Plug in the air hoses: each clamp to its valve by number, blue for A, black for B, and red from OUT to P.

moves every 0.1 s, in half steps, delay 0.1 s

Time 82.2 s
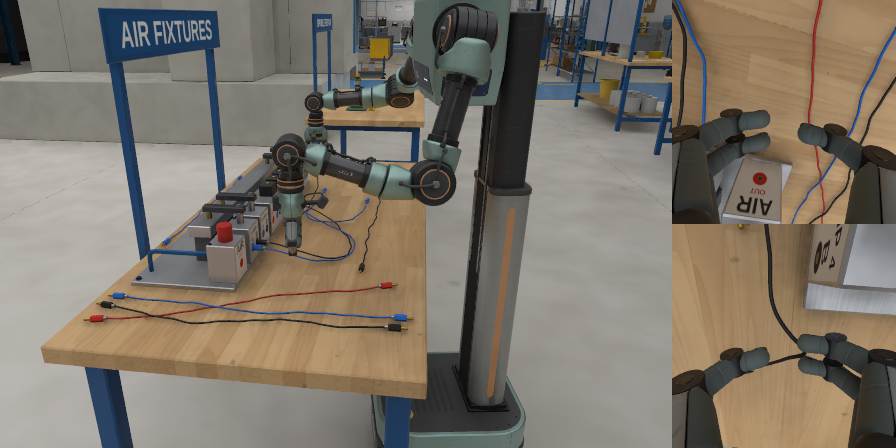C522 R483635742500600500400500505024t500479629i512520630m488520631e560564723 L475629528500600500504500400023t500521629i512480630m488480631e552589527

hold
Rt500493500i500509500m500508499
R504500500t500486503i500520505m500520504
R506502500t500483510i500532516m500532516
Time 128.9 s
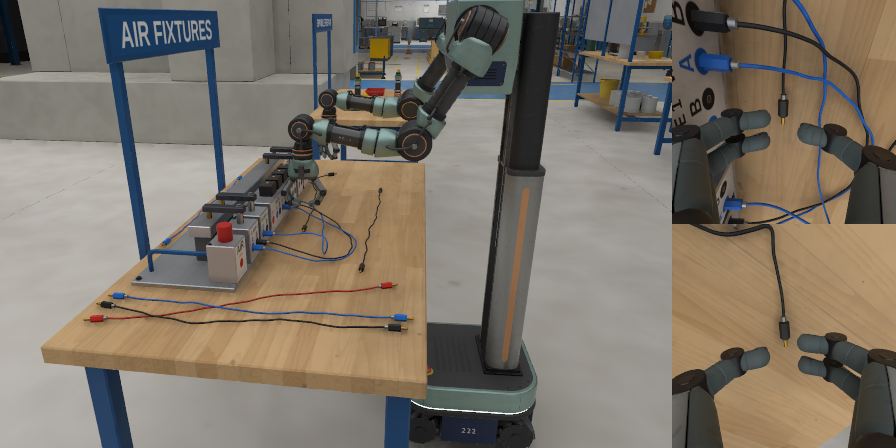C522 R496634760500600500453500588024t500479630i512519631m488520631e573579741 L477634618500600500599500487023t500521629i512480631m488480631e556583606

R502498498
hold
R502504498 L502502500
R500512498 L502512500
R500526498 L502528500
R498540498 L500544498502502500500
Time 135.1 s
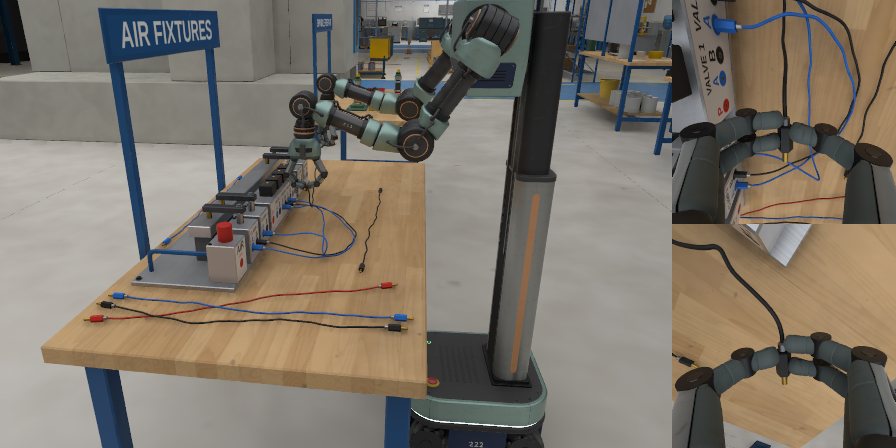C522 R494618744500600500453500588005t500487629i512508630m488511630e571576726 L479617608500600500599500485006t500513630i512491630m488490631e555580595

Li500512493
hold
Rt500523482m500478484 Lt500483487i500513492m500515490
hold
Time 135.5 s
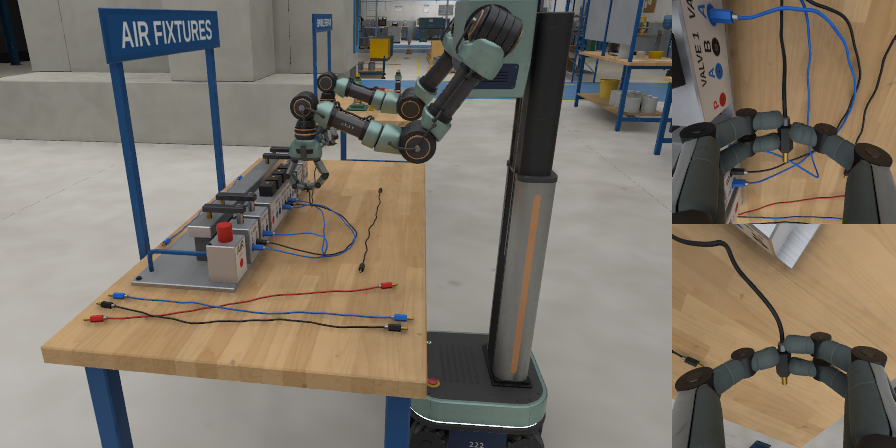C522 R495617742500600501453499588005t500487629i512508630m488511630e571576726 L480617605500600500599500486006t500513630i512491630m488490631e556580594

hold
R504500496 L504502496t500481486i500514491m500516489
R504514496e496516498 L504516496e498516500
R502532498e496534498 L502532498e496534500
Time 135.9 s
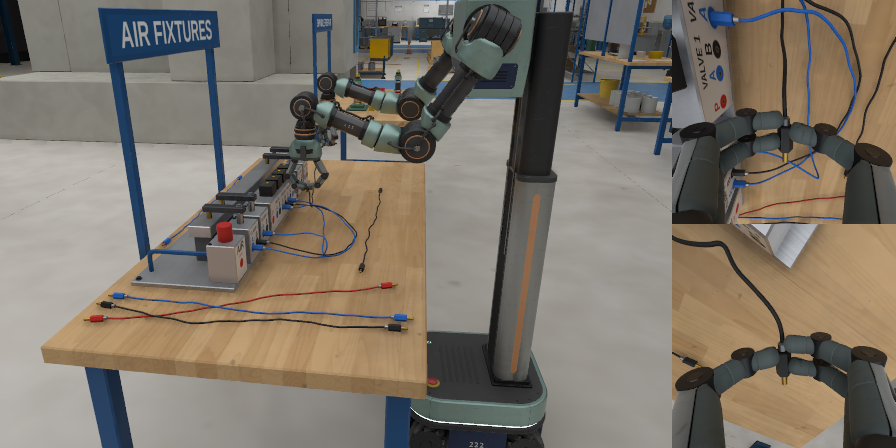C522 R495617742500600500453499588005t500488629i512508630m488511630e571576726 L480617606500600500599501486006t500513630i512491630m488490631e556581594

R502546500e496544498 L502546500t500480485i500515490m500518488e496544498
R500552500e498544498 L500552500e498544498
R502548498e498542498 L502550498e500542498
R504540498e498540498 L504542498t500479483i500516489e498540500
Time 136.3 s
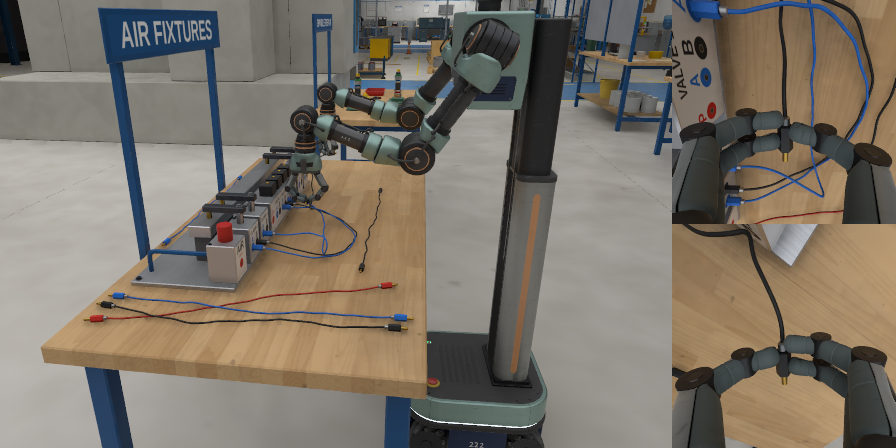C522 R495628742500600500453500588005t500488629i512508630m488511630e571584726 L479628606500600500599500486005t500513630i512491630m488490631e556589594

R504532498e496540500 L504534498m500519487e496540500
R502522498e494536500 L502522500e492536502
Lt500478482i500517489
hold
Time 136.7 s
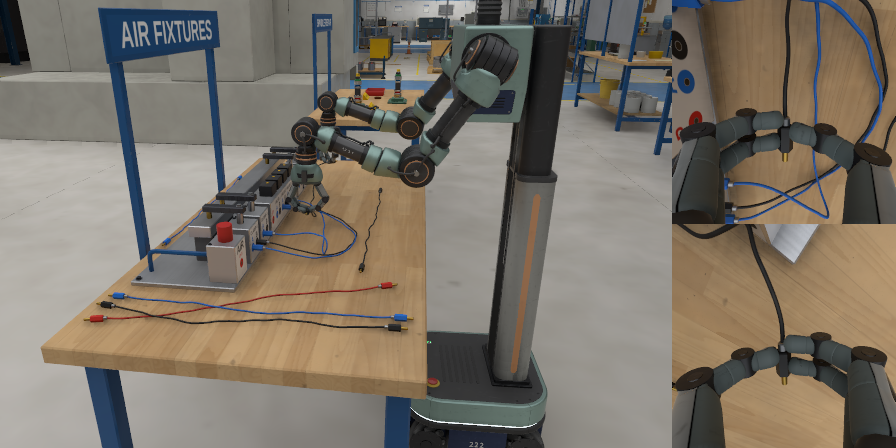C522 R495635742500600500453500588005t500488629i512508630m488511630e571593726 L480634606500600500599500486005t500513630i512491630m488490631e556597594

Lt500477481m500520486
hold
Lt500477480i500518488m500521485
R502498498500496500500i500481487m500477483 L502498498500502500500
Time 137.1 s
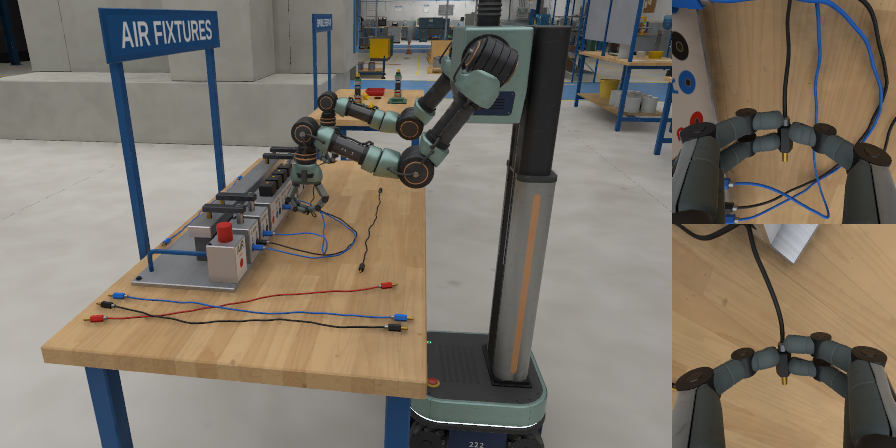C522 R495634742500600500453499588005t500488629i512508630m488511630e571594726 L480634606500600500599500486005t500513630i512491630m488490631e556598594

R500496492500490500500 L500498500502508500500
R499494484500478502500 L498496504502516500500t500476478i500519487m500522484
R499492476500464502500 L498496508504526500500
R499490470502452502500 L498496512506532500500
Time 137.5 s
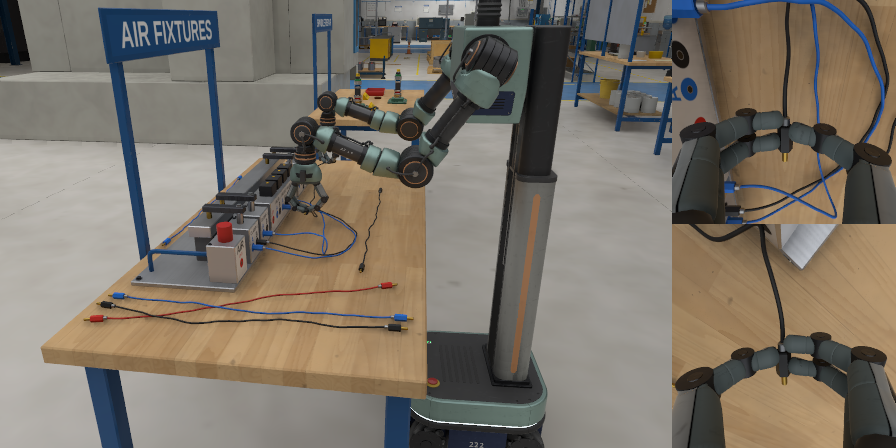C522 R494634740499600500443499582005t500487629i512508630m488511630e571594725 L479634606500600501597500478005t500513630i512491630m488490631e555598594

R497488466502446502500t500525479i500479485m500477485 L498496512506536502500
R497490462502442502500 L496494512506540502500
R497490462502440502500 L496494512506542502500
R497490462502442500500 L496494512506540502500
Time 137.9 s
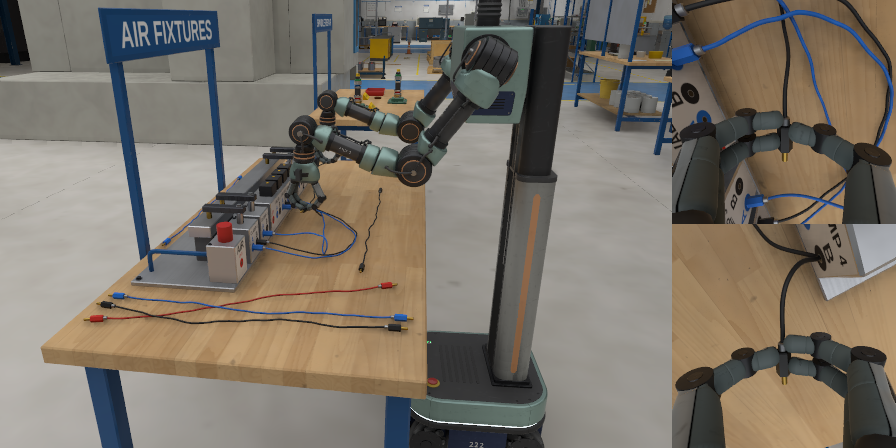C522 R493632733497600501416497554005t500488629i512508631m488511631e570595720 L478633609500600506588502452005t500512630i512491630m488490631e554597594

R497490462502442500500 L497496514506540502500
R497492462500442500500 L497496514508540502500
R497496464500442500500 L496494512508538504500
R495494462502442500500 L496494512506540504500
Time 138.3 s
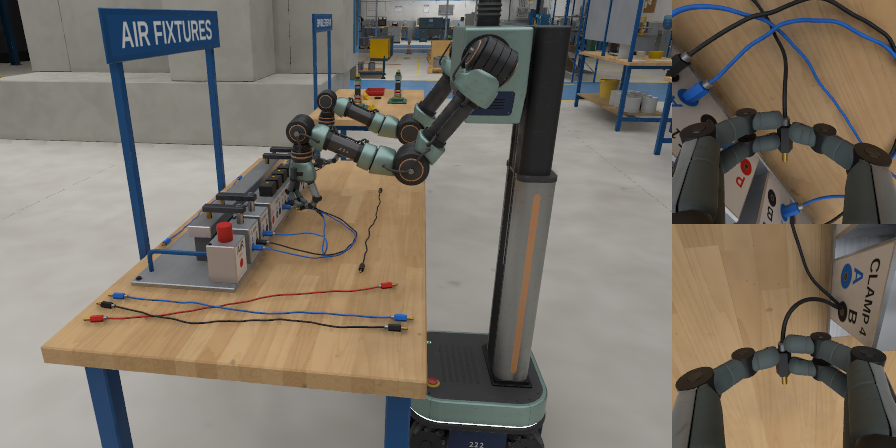C522 R492631726497600500401497515005t500488629i512508631m488511631e569597715 L477633612501599510571506429005t500512630i512491630m488490631e553596595

R495494460502440500500 L498494514506540504500
R495494462502440500500 L498494514506540504500
R495494462502440500500 L497496514508540504500
R495494462502442500500 L497496514508540506500
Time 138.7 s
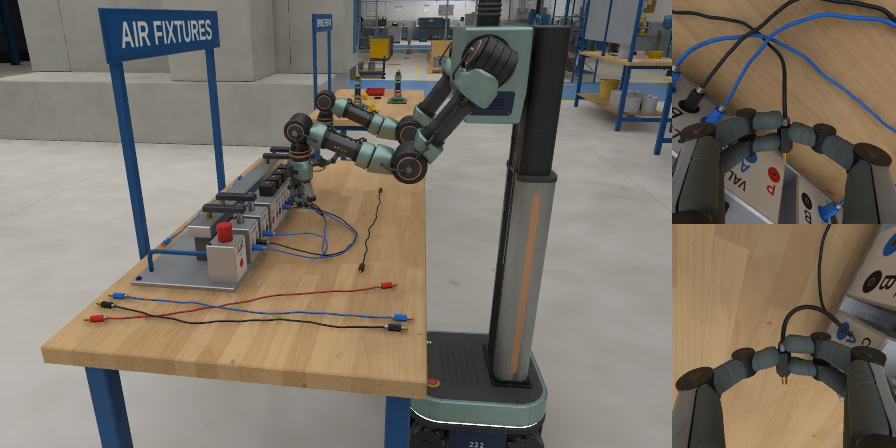C522 R491630718497600501404497472005t500488629i512508631m488511631e568597708 L476632616502599514547512412005t500512630i512491630m488490631e551595595

R495496462502442500500 L496494512506538506500
R495496464502442500500 L498494512506538506500
R495498462500442498500 L498494514508540506500
R493498462500442498500 L498496514508540508500
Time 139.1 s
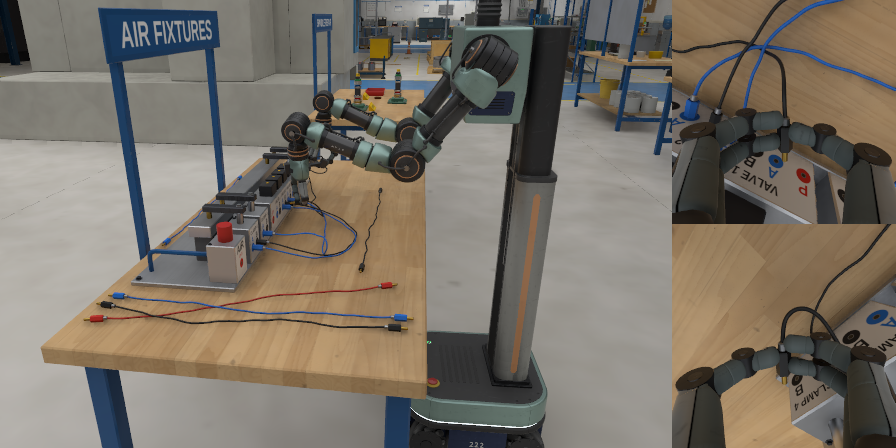C522 R489629710497600501424498435005t500488629i512508631m488511631e566597701 L475631619503598519520518404005t500512630i512491630m488490631e550594595

R493500462502442498500 L497494514506538508500
R493500462502440498500 L497498514506536508500
R495502464500442498500 L494504510506530506500
R493506468500448498500 L494514508506522506500
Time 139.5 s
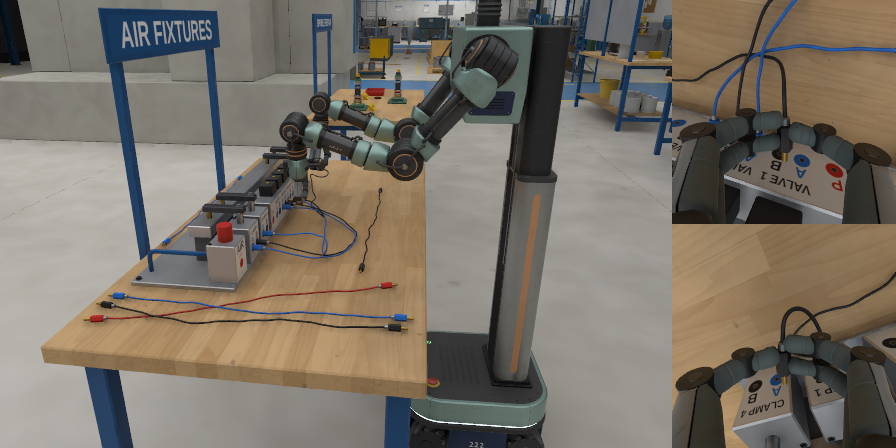C522 R487630702499600500457500410005t500488629i512508631m488511631e564596695 L474631622504597522493523403005t500512630i512491630m488490631e549593596

R491518474500458498500 L492526506504512504500
R489530484500472498500 L492534502500506502500
R488540492500484500500 L490534502500502500500
R490540498 L492528502
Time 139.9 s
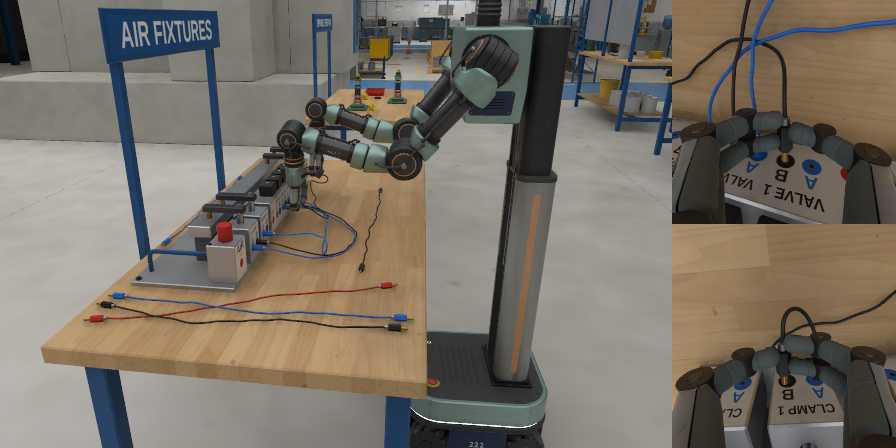C522 R485635698501600500483500402005t500488629i512508631m488511631e563594691 L472637623504597524484524404005t500512630i512491630m488490631e548592595

R494530502 L496518500
R498518500 L500508500
hold
R502498500
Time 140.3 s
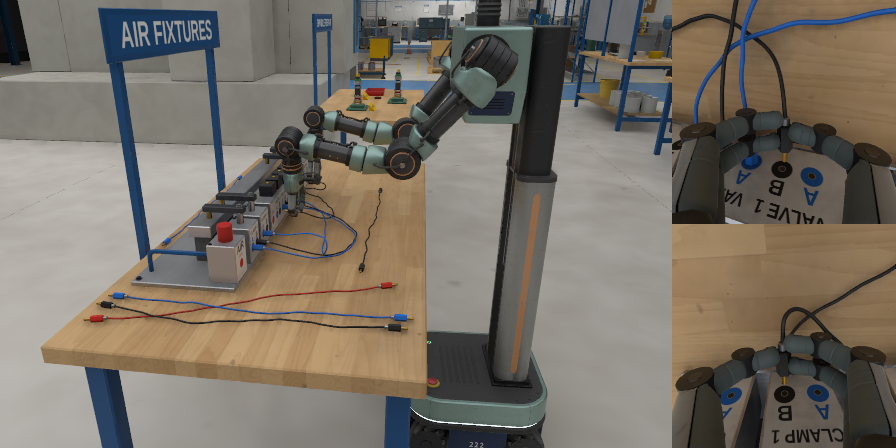C522 R484641698500600500484500401005t500488629i512508631m488511631e562594692 L471640623504597524484525404005t500512630i512491630m488490631e547592594

L502498500
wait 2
R498498500 L500498500500502500500
R496498502 L496498502t500476477i500519488m500523483
R490498502 L490498502498504500500
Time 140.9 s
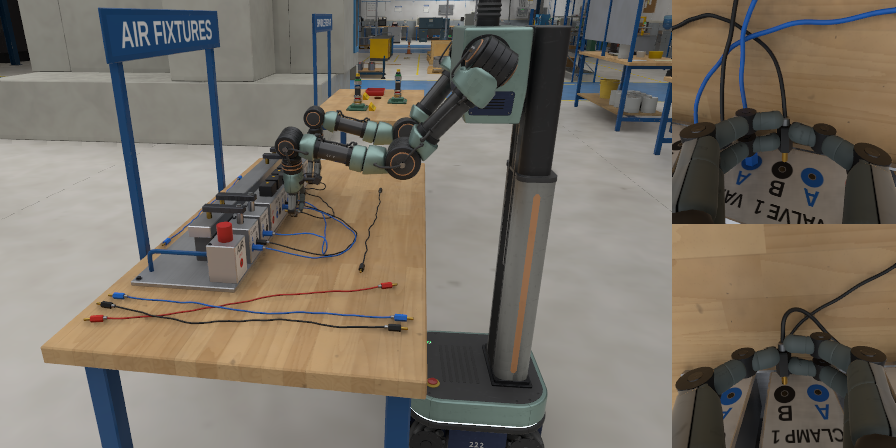C522 R483641698500600500484500401005t500488629i512508631m488511631e562594692 L471641623504597524484525404005t500512630i512491630m488490631e547592594

R486500504500498498500 L486498502498506500500
R482500505 L484498505
R484498505 L484498503500502500500
R484498503 L484498503
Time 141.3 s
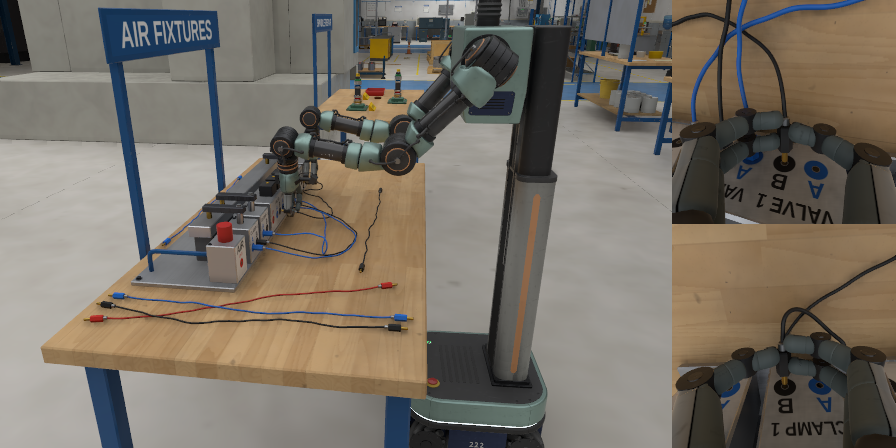C522 R480641699501600500484500401005t500488629i512508631m488511631e559592693 L468641624505597523481524405005t500512630i512491631m488490631e543589595

R482496503 L482496503
R474496505 L474494505
R468496505 L464494505
R462496507t500525479i500478484m500476484 L460494507
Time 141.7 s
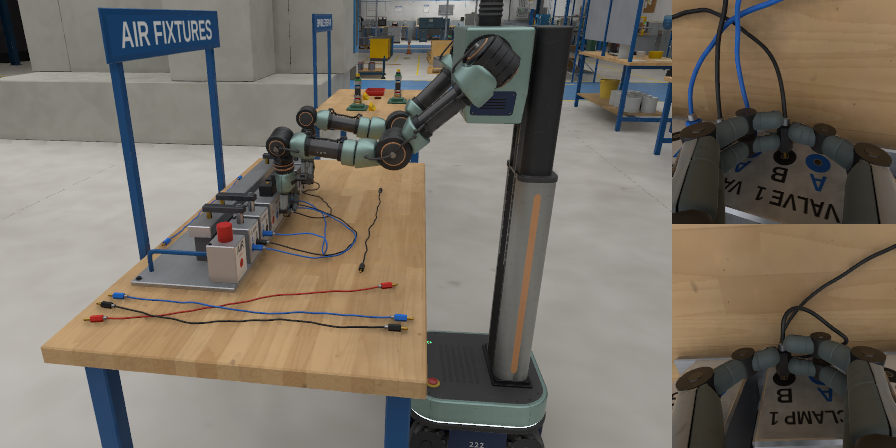C522 R478641699502600500484500401004t500488630i512508631m488510631e555589694 L465641624506597523481524405005t500512630i512491631m488490631e539585595

R456496508 L454492508t500476479i500521485m500522485
R458496507 L454492508
R456494508 L462494507
R456494510 L462494509
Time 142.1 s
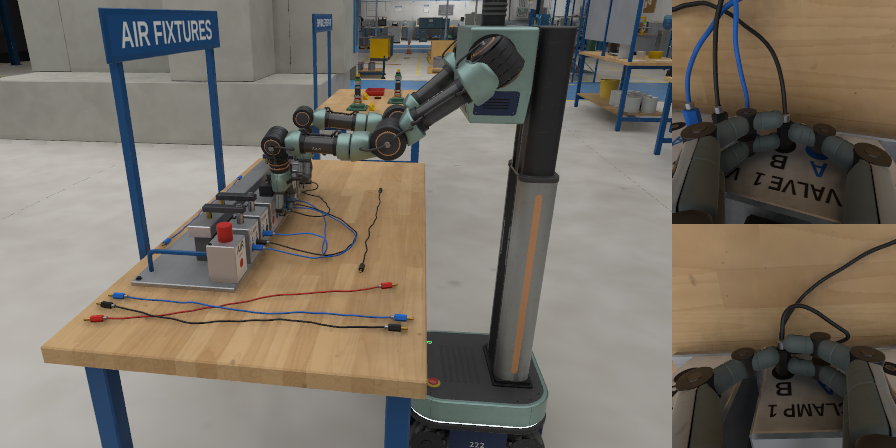C522 R476641699503600500484500401004t500487630i512508631m488510631e552585695 L463641624507597523481524405005t500512630i512491631m488490631e534579595

hold
hold
R470496507 L472496507
R484498505 L484496505
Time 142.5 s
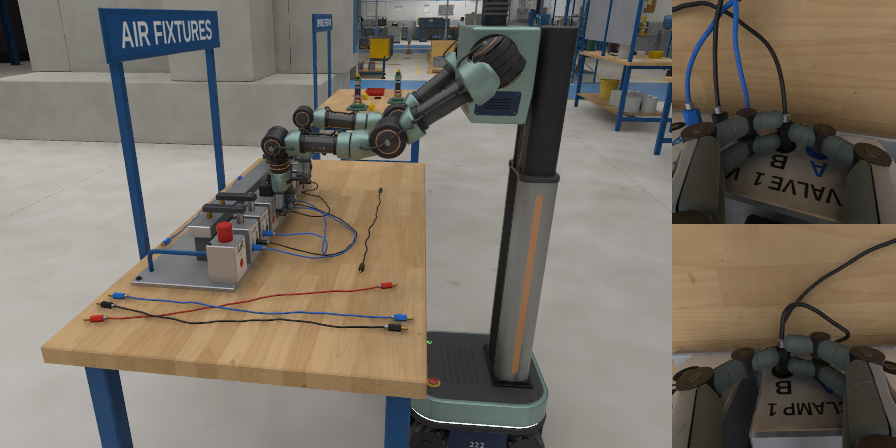C522 R476641699502600500485500401004t500487630i512508631m488510631e551584695 L463641624506597523481524405005t500512630i512491631m488490631e534578595

R496498502 L496498502
R506500500 L506500502
R506500500 L506498500
hold
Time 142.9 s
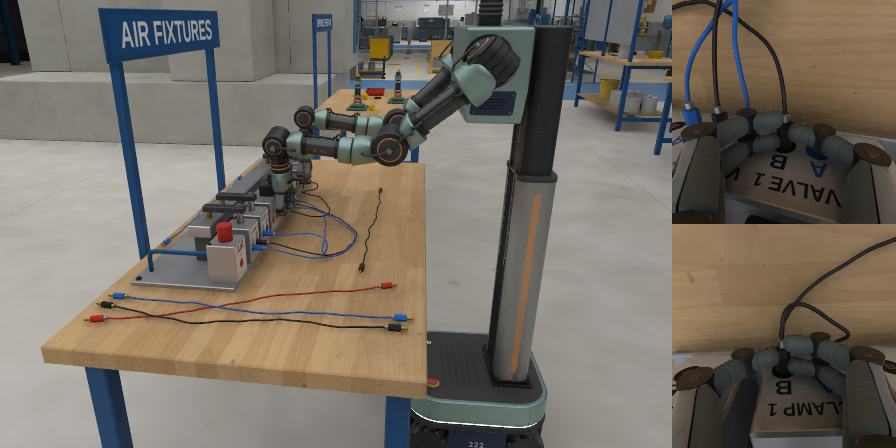C522 R476641699500600500484500401004t500487630i512508631m488510631e554588694 L463641624505597523481524405005t500512630i512491631m488490631e538584595

L504498502
hold
hold
hold
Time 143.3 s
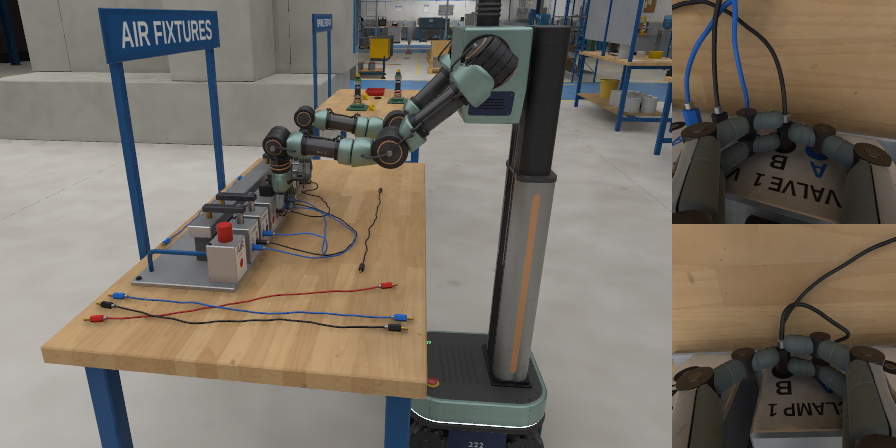C522 R476641699500600500484500401004t500487630i512508631m488510631e555589694 L463641624505597523481524405005t500512630i512492631m488490631e538584595

Rt500515490i500488493m500487493 Lt500486490i500511493m500512493
Rt500499500i500499500m500499500 Lt500499500i500501500m500501500
Rt500498500i500501500m500501500 Lt500502500i500499500m500499500
Rt500497500i500503500m500503500 Lt500503500i500497500m500497500
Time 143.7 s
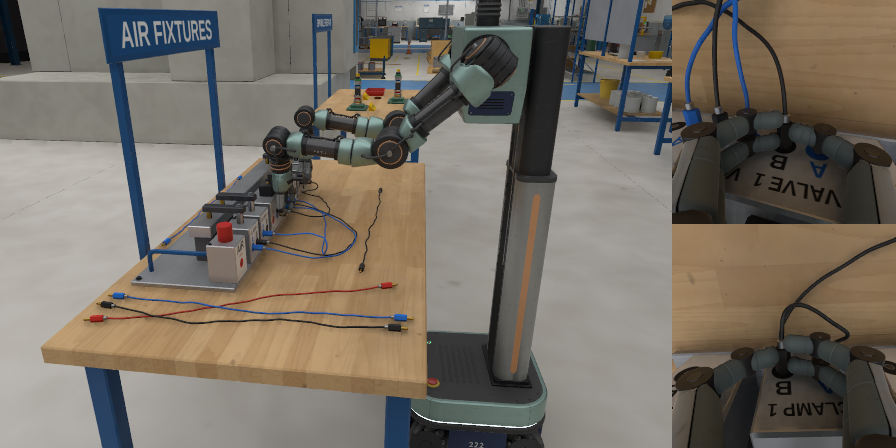C522 R476641699500600500484500401006t500486630i512508632m488510632e555589694 L463641624505597523481524405006t500513630i512491631m488490632e539584595

Rt500497500i500504500m500504500 Lt500504500i500496500m500496500
Rt500493500i500510500m500508500 Lt500507500i500491500m500492500
Rt500492499i500511499m500510499 Lt500508499i500491499m500492499
Rt500496499i500508499m500506499 Lt500505499m500495499
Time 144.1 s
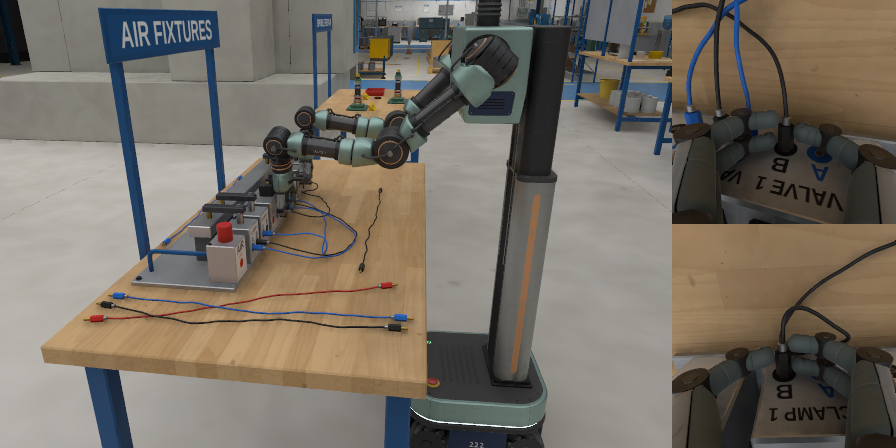C522 R476641699501600500484500401016t500481630i512514631m488516632e555589694 L463641625505597523480524405017t500519630i512486631m488484632e539584595

Lt500501499
Rt500501500 Lt500499500
Rm500499500
R500498500 L500498500
hold
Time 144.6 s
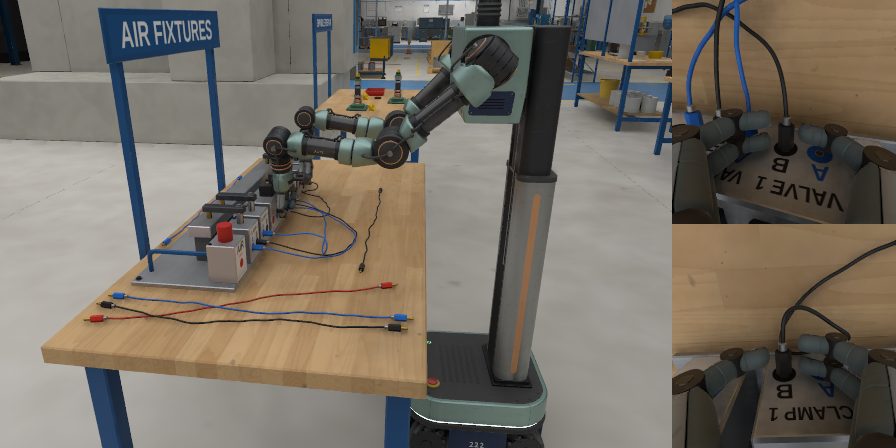C522 R476641699501600500484500401024t500479629i512520631m488520631e555589694 L463641625505597523480524405023t500521629i512481630m488481631e539584595

R500496500 L500498500
R502492500 L500494498
R502482500 L502488496
R506468500 L504476494
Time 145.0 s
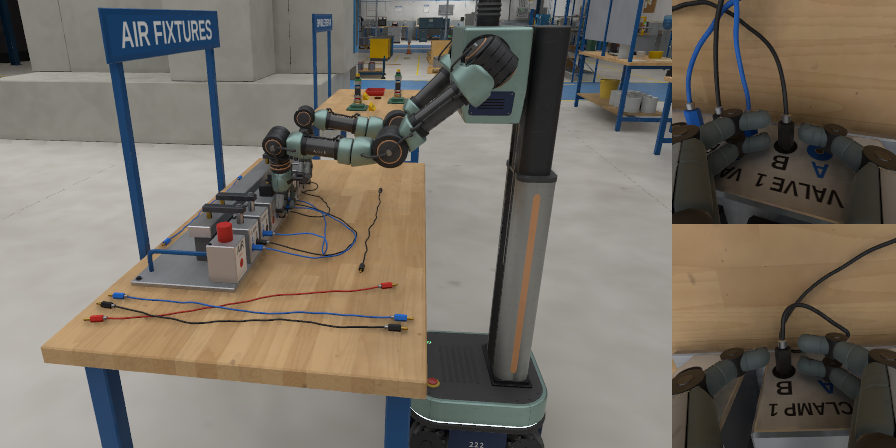C522 R476640699501600500484500401024t500479629i512520631m488519631e555588694 L463640625505597523480524405023t500521630i512481630m488481631e538584595

R510454498 L506464492
R518448501500504500500 L510450490
R526446511500510502500 L518438489502500504500
R533456529500522504500 L522428493504498510500
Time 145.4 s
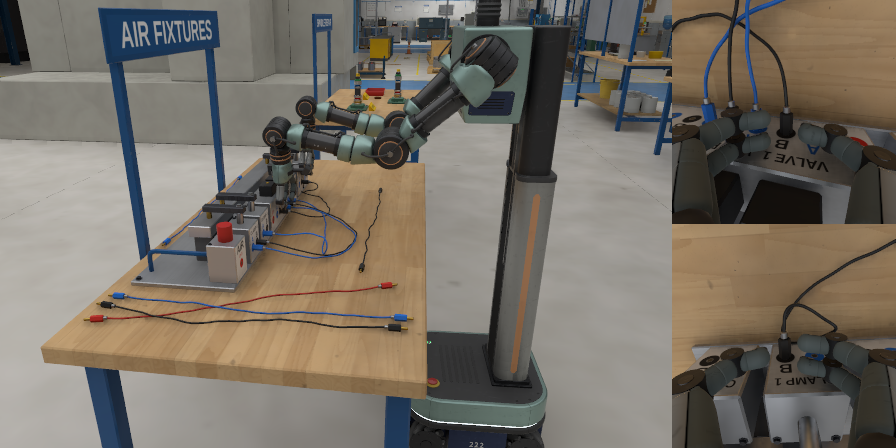C522 R478631700500600500483500402024t500479629i512520631m488519631e556589694 L464632623505597523480524405023t500521630i512481630m488481631e539585594

R536470549500536508500 L520416495507496518500
R532482565500546510500 L516410499507494524500
R533490575498552510500 L510406500509492528500
R531494575496554508500 L506420500509492526500
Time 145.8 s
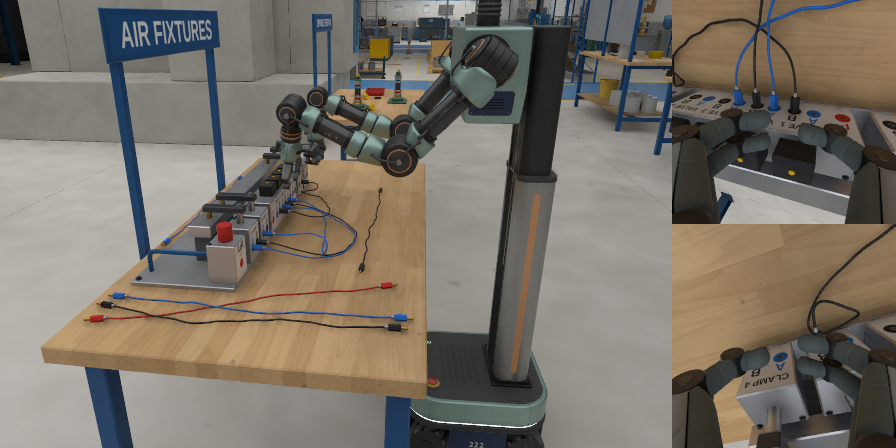C522 R484625711494600501457498410024t500479629i512520631m488519631e561594700 L467615622490596528480525405023t500521630i512481630m488481631e545590595

R531498575496554504500 L504442500509494520500
R529502575496554502500 L502466500504496512500
R529506575496554498500 L502486498
R531508579494556496500 L502496498
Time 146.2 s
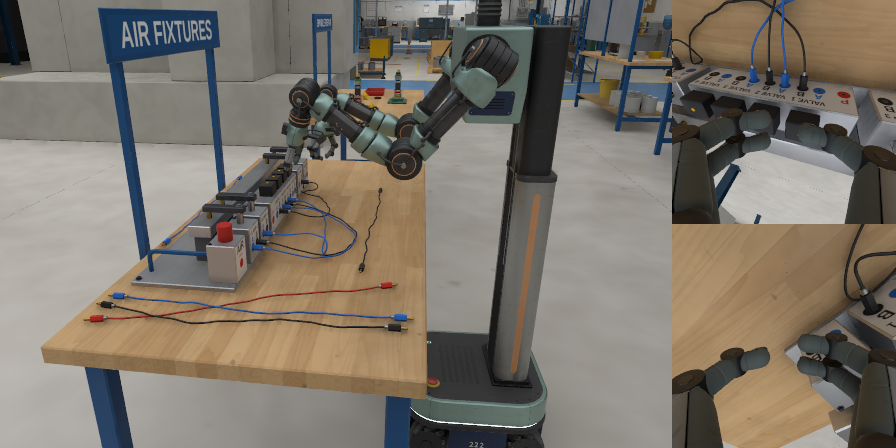C522 R490626726491600501426494433024t500479629i512520631m488519631e568596713 L467604622477592531481527406023t500521630i512481630m488481631e548592595

R531510579494556494500
R531510577496556494500
R531510575496554494500
R531510577496556494500
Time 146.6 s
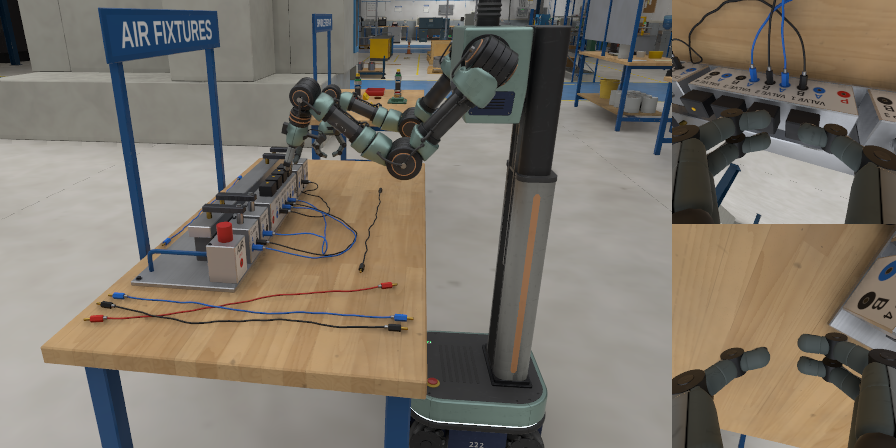C522 R496628743496600500405496468024t500479629i512520631m488519631e573594728 L467604622477592531481527406023t500521630i512481630m488481631e548592595

R529508577498556496500
R531508577498556494500
R531510575498554494500
R531510577498556494500
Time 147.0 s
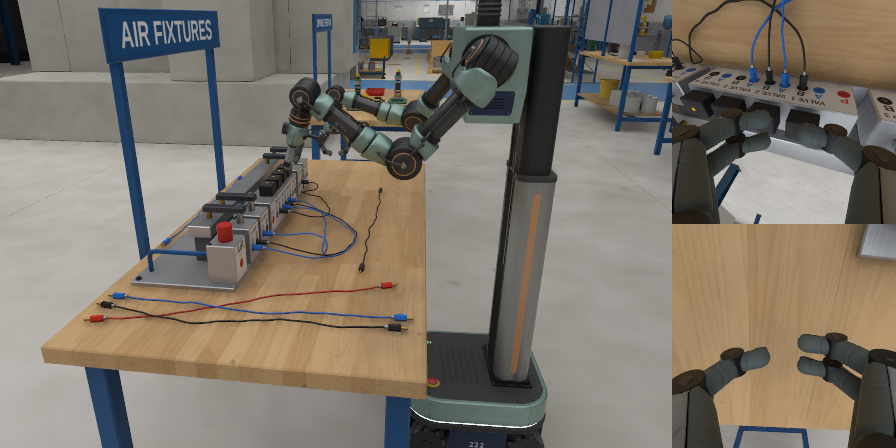C522 R502631759500600498400500507024t500479629i512520631m488519631e578590739 L467604622477592531481527406023t500521630i512481630m488481631e548592595

R529508577500556494500
R529508575500554494500
R528508569500550494500
R526506557502542494500
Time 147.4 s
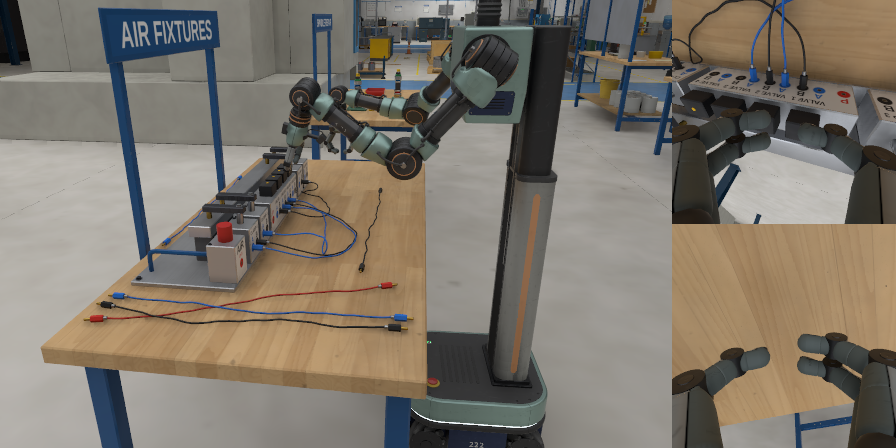C522 R508633775503600496411504545024t500479629i512520631m488519631e580584747 L467604622477592531481527406023t500521630i512481630m488481631e548592595

R517502541502532496500
R511500524502518498500
hold
hold
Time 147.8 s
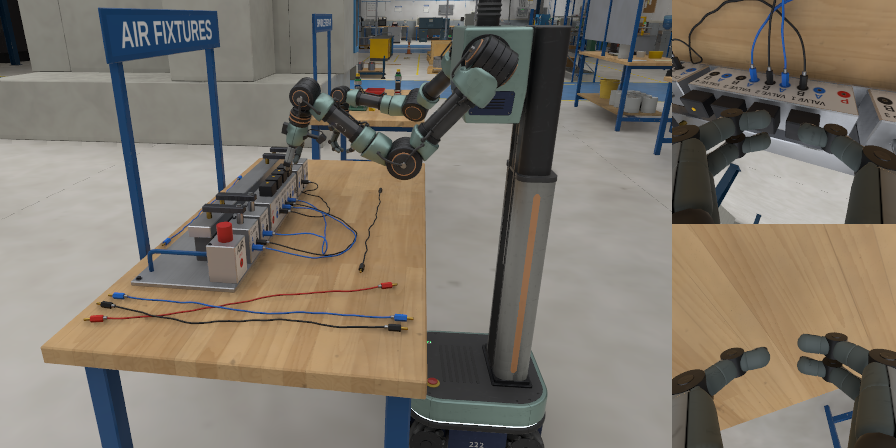C522 R511634783505600496422506562024t500479629i512520631m488519631e580581751 L467604622477592531481527406023t500521630i512481630m488481631e548592595

hold
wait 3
R502498496
hold
hold
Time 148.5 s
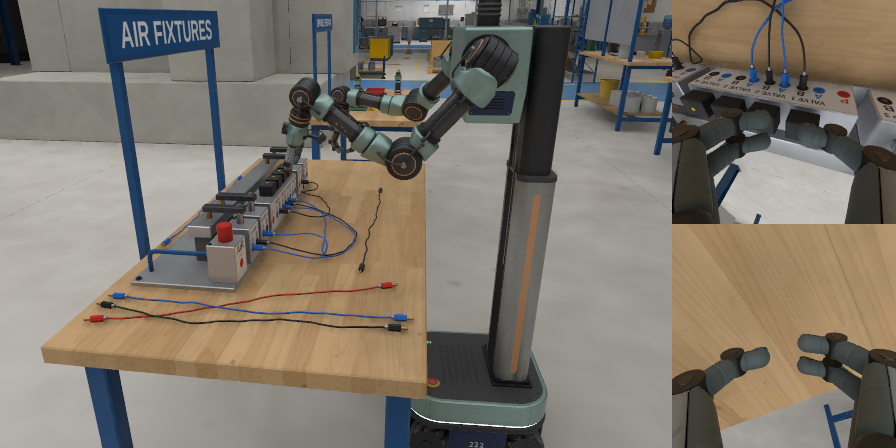C522 R511634783505600496422506562024t500479629i512520631m488519631e580581751 L467604622477592531481527406023t500521630i512481630m488481631e548592595

hold
B502498504
B507492514
B516483529
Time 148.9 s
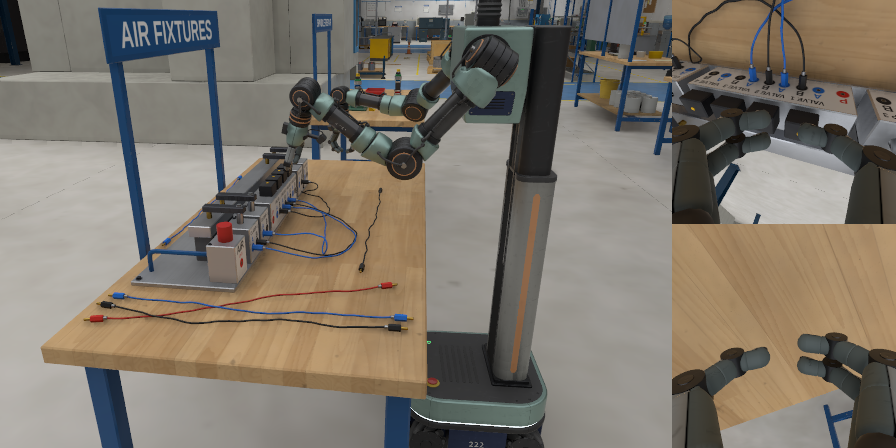C522 R510634783505600496421506561024t500479629i512520631m488519631e580581751 L467604621476592531481527406023t500521630i512481630m488481631e548592595

B525473545
B532466557
B538462567
B541459573
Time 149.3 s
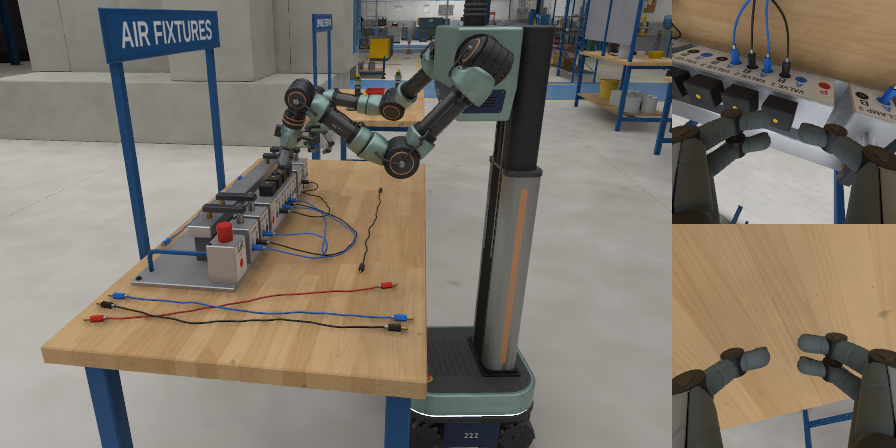C522 R481634779505600497413506550024t500479629i512520631m488519631e558581756 L460604613473592528494527404023t500521630i512481630m488481631e545592597

L504498496 B542458574
B540460571
B537464565
B532468558
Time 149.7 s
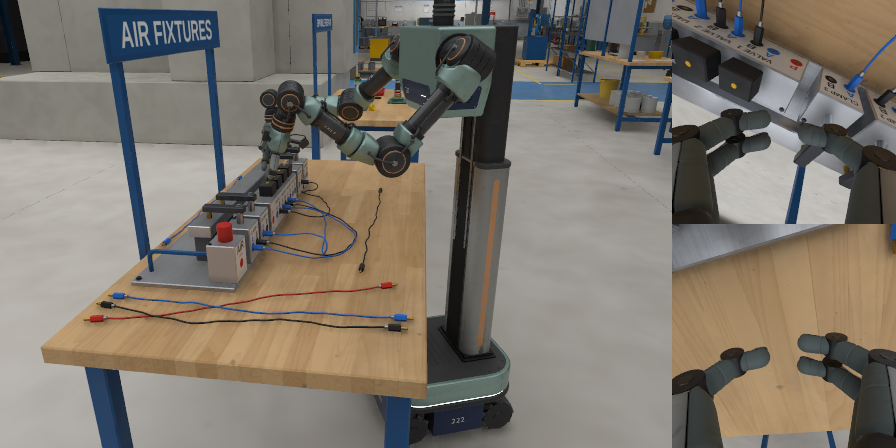C522 R438635765506600498405506531024t500479629i512520631m488519631e518581759 L453604599467592521515527405023t500521630i512481630m488481631e539592601

B525474546
B516482531
B507492515
hold
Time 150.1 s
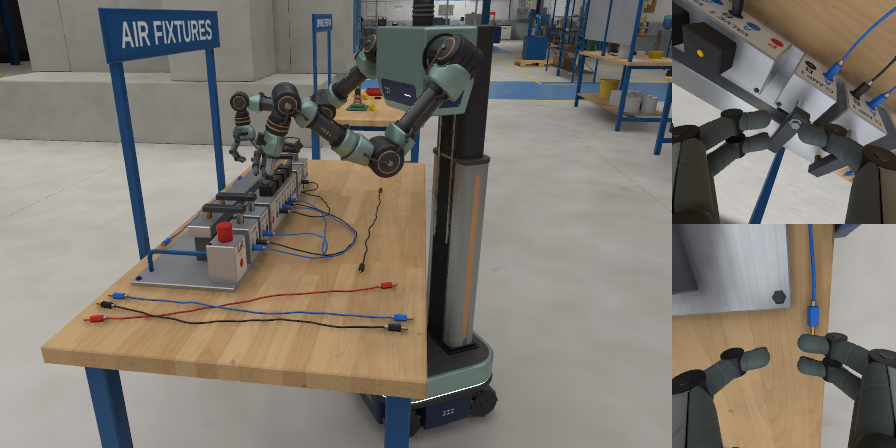C522 R415635753507600499402507519024t500479629i512520631m488519631e493581756 L449605590465592517526527407023t500521630i512481630m488481631e535593602

hold
hold
hold
hold
